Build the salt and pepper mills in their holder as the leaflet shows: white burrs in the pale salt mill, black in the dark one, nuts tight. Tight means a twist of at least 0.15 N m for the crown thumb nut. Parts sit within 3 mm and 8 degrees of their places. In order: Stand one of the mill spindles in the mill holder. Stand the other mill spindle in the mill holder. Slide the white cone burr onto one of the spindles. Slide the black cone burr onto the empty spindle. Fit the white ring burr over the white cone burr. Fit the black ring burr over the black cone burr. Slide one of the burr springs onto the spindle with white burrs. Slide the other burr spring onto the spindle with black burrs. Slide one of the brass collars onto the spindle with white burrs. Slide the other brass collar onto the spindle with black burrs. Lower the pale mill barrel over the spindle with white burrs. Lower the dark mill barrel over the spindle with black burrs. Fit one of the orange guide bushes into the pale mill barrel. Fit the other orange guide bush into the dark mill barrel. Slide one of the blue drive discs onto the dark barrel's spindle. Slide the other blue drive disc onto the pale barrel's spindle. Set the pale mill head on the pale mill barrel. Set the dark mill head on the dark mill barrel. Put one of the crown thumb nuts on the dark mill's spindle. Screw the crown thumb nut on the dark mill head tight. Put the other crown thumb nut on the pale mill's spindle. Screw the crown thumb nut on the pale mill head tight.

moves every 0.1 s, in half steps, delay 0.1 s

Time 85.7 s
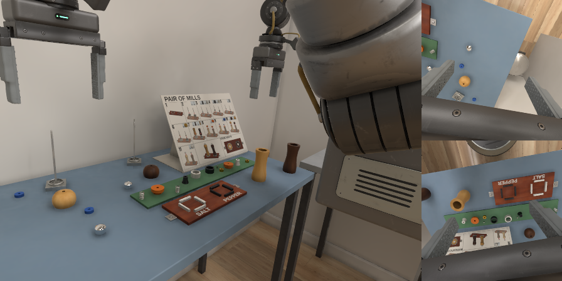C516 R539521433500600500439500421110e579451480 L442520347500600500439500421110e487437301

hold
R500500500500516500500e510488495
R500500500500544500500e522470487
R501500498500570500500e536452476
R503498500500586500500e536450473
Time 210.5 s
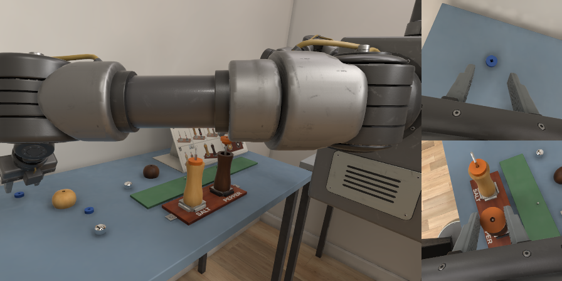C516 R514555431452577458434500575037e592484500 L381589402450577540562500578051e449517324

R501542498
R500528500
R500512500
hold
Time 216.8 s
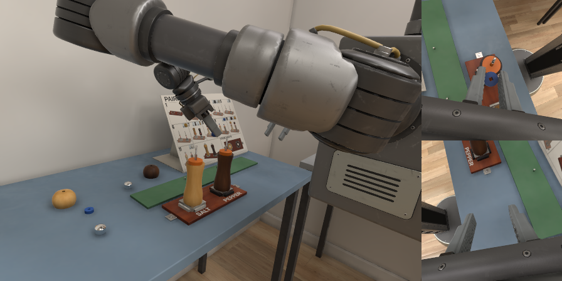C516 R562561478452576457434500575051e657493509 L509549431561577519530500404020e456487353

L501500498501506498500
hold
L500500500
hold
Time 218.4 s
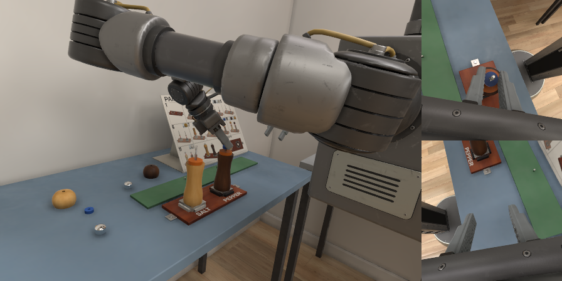C516 R562561478452576457434500575051e658493509 L517560433561577519530500405020e456495359

hold
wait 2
L500500500500500500514
hold
hold
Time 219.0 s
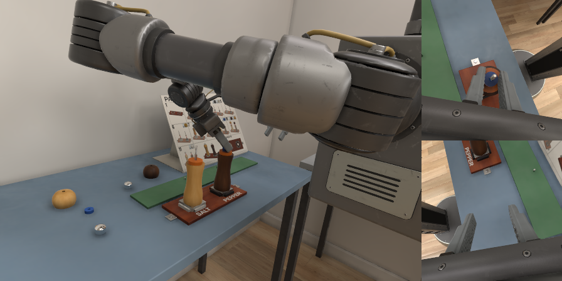C516 R562561478452576457434500575051e658493509 L517561433561577519530500405021e456495359

hold
hold
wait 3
L485484494500500500503
L465470488500498500500
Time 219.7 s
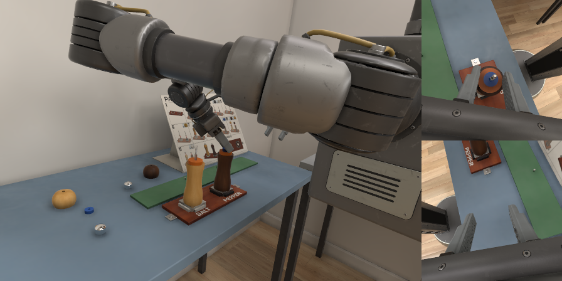C516 R562561478452576457434500575051e658493509 L517561433561577519530500405034e456495358

L438462481502488501500
L419468476500476500500
L404484470500470500500
L399502467500468500500
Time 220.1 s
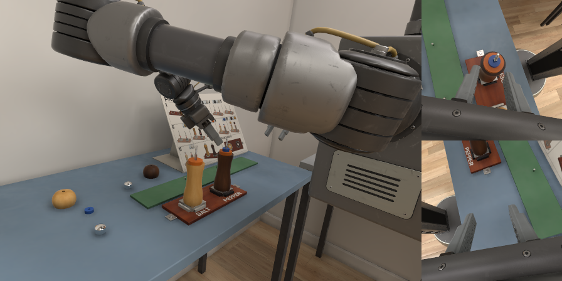C516 R562561478452576457434500575051e658493509 L504554429559577526541500409037e452492345

L399520464500468500500e485510419
L401530461500470500500
L404536456500470500500
L411540453500472500500
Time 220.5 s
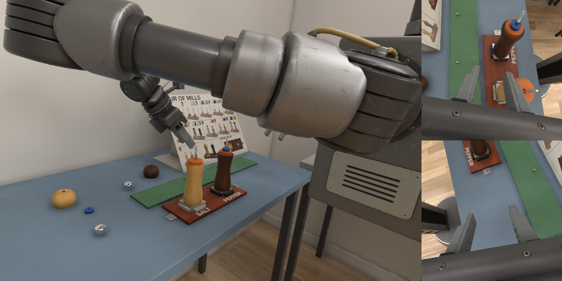C516 R562561478452576457434500575051e658493509 L483558421552576539560500420037e449496329

L412544449499472502500
L414546448499474502500
L415546446500474500500
L417548445500472500500
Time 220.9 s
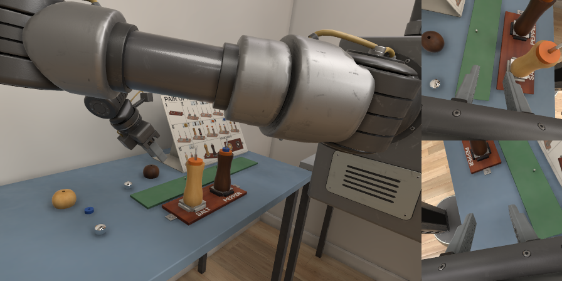C516 R562561478452576457434500575051e658493509 L465567411543577548574500433037e449502315

L418548443500470500500
L419548444500470500500
L416548442499468502500e509518448
L417546445499466502500
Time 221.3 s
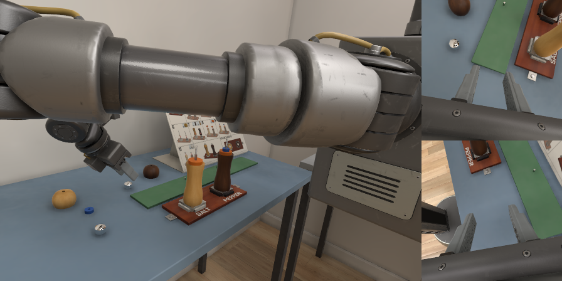C516 R562561478452576457434500575051e658493509 L448577399532576556587500450037e451507303

L420544447500464500500
L425540453500464500500
L440530463501468503500
L458520476501474503500
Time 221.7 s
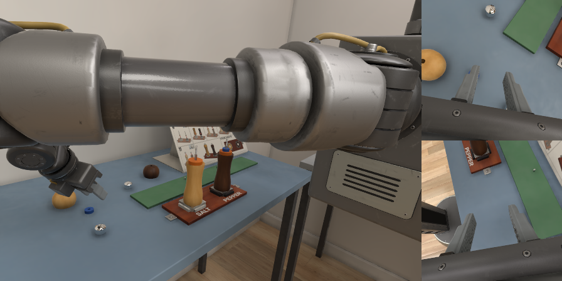C516 R562561478452576457434500575051e658493509 L431586389518577562596500473037e453511295

L476512486500482500500
L487504494500488500500
L496502499
hold
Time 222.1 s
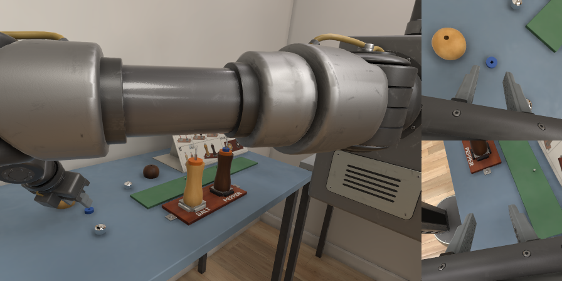C516 R562561478452576457434500575051e657493509 L427588386510577564599500485037e454512293

L500500500
hold
hold
L505504521500492500500
L508512542500484500500
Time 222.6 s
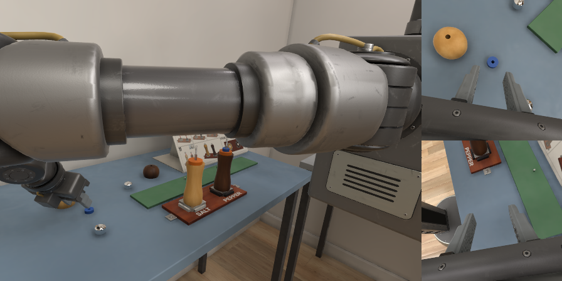C516 R562561478452576457434500575051e657493509 L427589388508577564599500487037e454512293

L509528550500482500500
L508538542500484500500
L506538523500490500500
L502528508
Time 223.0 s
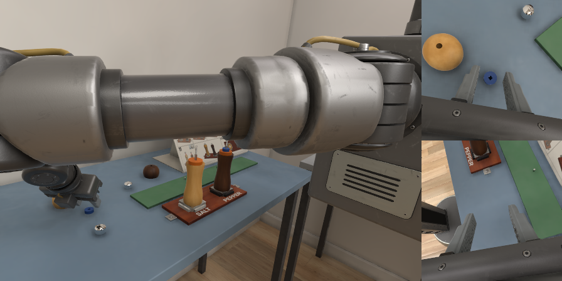C516 R562561478452576457434500575051e658493509 L428595396502577564600500497037e452516299

L500516500
hold
hold
hold
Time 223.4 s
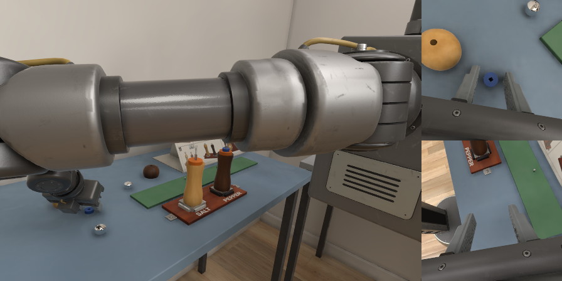C516 R562561478452576457434500575051e657493509 L428597396501577564600500498037e452518300

L500500500500500500477
hold
hold
hold
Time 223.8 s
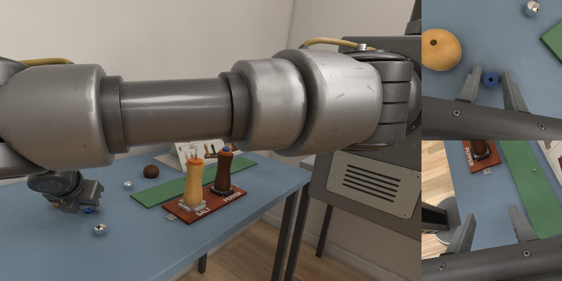C516 R562561478452576457434500575051e657493509 L428597396501577564600500498021e452518300

hold
hold
hold
L501500498500500500490
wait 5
L500478500500502500500
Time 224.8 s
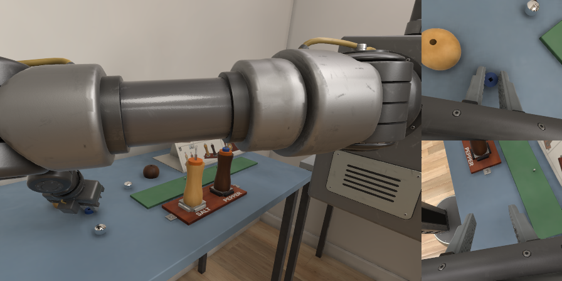C516 R562561478452576457434500575051e657493509 L429597396501577564600500498021e452518299

L502454501500506500500
L512432504500518500500e501462496
L524428504500530500500e498458503
L533432506500536500500
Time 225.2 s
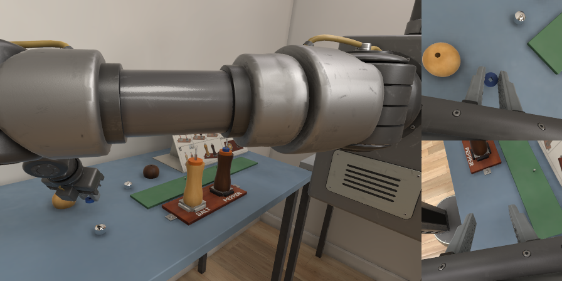C516 R562561478452576457434500575051e657493509 L431586396508577564599501486021e452511299

L541440507500538500500
L549446510498540499500
L554452510498540499500
L557458513499540497500
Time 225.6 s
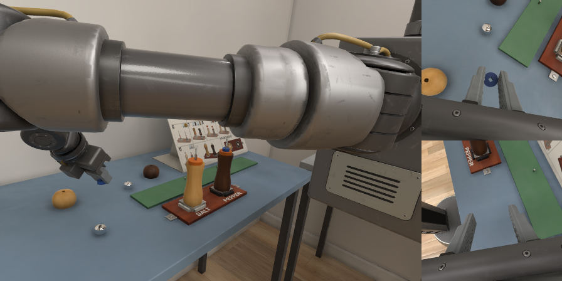C516 R562561478452576457434500575051e658493509 L440574398525577559592501460021e451505302

L560460512501538498500
L563462514500538500500
L563462514500538500500
L566464514500538500500
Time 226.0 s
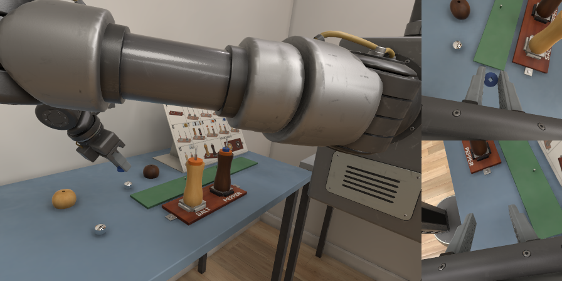C516 R562561478452576457434500575051e658493509 L453566401540577550577501437021e450500308

L566464514500538500500
L567466515498538499500
L567466515498538499500
L566466514500538500500
